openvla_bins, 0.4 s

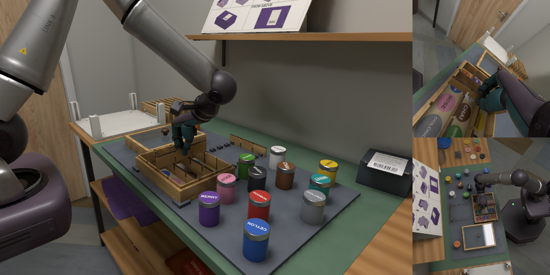R -68 37 736, -6 90 43, -66 -36 66, 1, tips 14 39 124, 20 56 126, 4 55 125, -10 40 66, -21 39 60. Base. Camera 394, -1 -93 -37

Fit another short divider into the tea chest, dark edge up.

128 131 130 128 128 128 0 128 128 128 128 128 128 128 128 128 128 128 128 128 128 128 128 128 128
